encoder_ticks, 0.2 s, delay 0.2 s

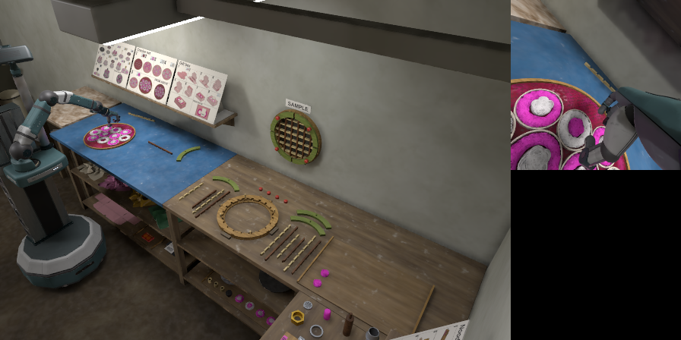R joints -100 44 83 16 0, -70 673 64, 0 1 -100, -17 99 1, 30, tips 15 16 107, 16 78 108, 7 43 71. Torso joints 514. Base. Camera 2238 -567 1393, -50 63 -59, 79 62 -1
914,2552,2988,2227,2047,30,15,16,107,16,78,108,7,43,71,514,0,0,2048

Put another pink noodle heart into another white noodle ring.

989,2431,3130,2210,2048,30,16,16,107,16,78,108,7,43,73,514,0,0,2048
